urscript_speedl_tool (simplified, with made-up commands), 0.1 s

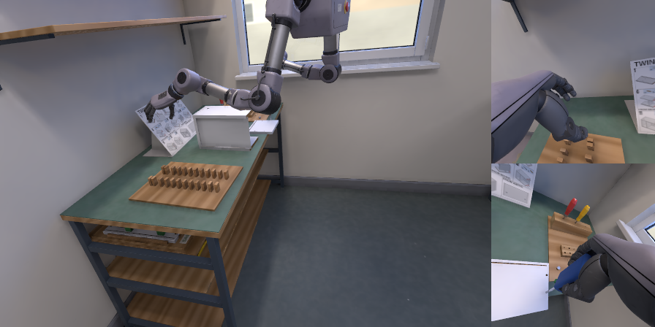R 89 406 1691, 0 100 -3, -68 2 73, 36, tips 13 18 124, 22 69 125, 5 69 126, -13 70 122, -31 63 109. L -400 323 1113, -30 90 33, 95 24 20, 65, tips 15 -6 124, 24 -87 125, 5 -87 125, -14 -86 122, -36 -87 109. Base. Camera 1417, -5 47 88, 99 11 0

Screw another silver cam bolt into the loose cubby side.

right: speedl(in_tool([0.000, 0.000, 0.003, 0.00, 0.00, 0.00]), a=5)
right: rq_move(199)
right: set_thumb([0.000, 0.000, 0.000])
right: set_index([0.000, 0.000, 0.000])
right: set_middle([0.000, 0.000, 0.000])
right: set_ring([0.000, 0.000, 0.000])
right: set_little([0.000, 0.000, 0.000])
left: speedl(in_tool([0.000, 0.000, 0.000, 0.00, 0.00, 0.00]), a=5)
left: rq_move(82)
left: set_thumb([0.000, 0.000, 0.000])
left: set_index([0.000, 0.000, 0.000])
left: set_middle([0.000, 0.000, 0.000])
left: set_ring([0.000, 0.000, 0.000])
left: set_little([0.000, 0.000, 0.000])
set_base([0.000, 0.000, 0.00])
